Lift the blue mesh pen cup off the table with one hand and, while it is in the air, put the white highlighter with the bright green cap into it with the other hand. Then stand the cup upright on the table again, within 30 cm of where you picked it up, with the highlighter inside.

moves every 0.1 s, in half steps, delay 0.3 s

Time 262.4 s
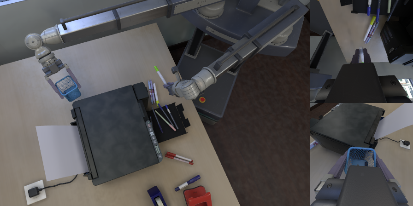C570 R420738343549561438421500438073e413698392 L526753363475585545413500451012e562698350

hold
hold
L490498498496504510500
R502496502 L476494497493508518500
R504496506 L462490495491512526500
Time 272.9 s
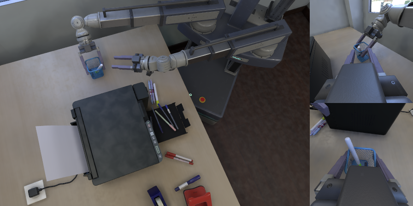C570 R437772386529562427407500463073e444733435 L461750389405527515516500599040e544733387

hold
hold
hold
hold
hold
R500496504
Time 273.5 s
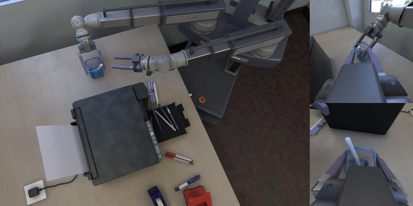C570 R437772386529562427407499463080e444733436 L461750389405527515516500599040e544733387

R496496514
R491494526
R485492538498500498500
R481486553496500496500
R476480567492500496500
R472470571486500496500
R472462571482500495500
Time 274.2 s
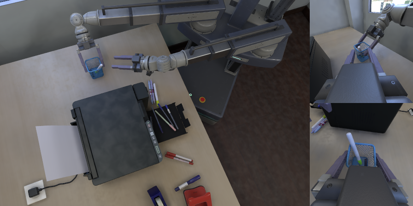C570 R435771392529561427407500463080e440733443 L461750389405527515516500599040e544733387

R476458565482500493500
R480458555482500493500
R485462540484498494500
R491470530488498494500
R495480518492500496500
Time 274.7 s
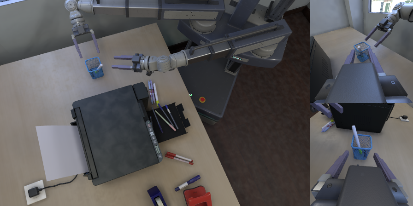C570 R428764409532549419407500463080e432733461 L461750389405527515516500599040e544733387

hold
R502494500 L502496498
hold
hold
hold
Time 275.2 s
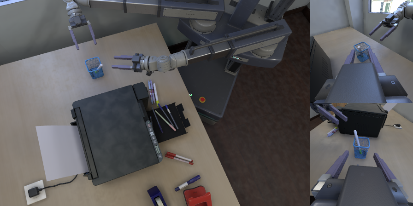C570 R425759415534542416407500463080e430733466 L461750389405527515516500599040e544733387

hold
R500496498
R500496496
hold
hold
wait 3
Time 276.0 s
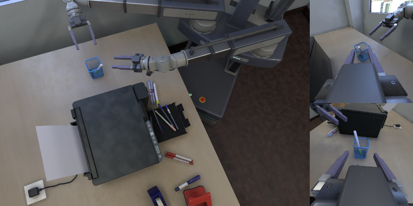C570 R425759414534541416407500463080e429733466 L461750389405527515516500599040e544733387

hold
hold
hold
hold
hold
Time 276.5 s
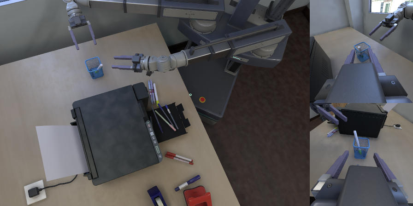C570 R425759414534541416407500463080e429733466 L461750389405527515516500599040e544733387

hold
hold
hold
hold
hold
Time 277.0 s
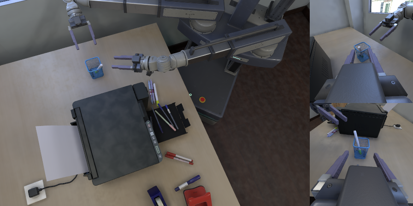C570 R425759414534541416407500463080e429733466 L461750389405527515516500599040e544733387

done
